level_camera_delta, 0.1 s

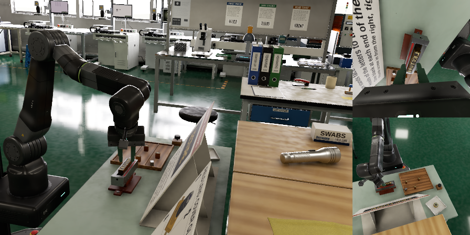R -135 470 973, -3 93 37, -99 2 -14, 26. Camera 577, 2 32 95, 100 -6 0

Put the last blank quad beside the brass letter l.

R515501530491461499500
